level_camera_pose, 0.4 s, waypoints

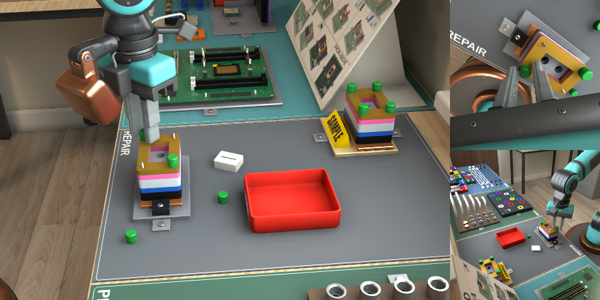R -131 424 710, 0 100 0, 77 0 -64, 22. Camera 506, -2 55 84, 100 3 0
R467606428500600500577500436022

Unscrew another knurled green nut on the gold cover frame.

R467606427500600500566500425022
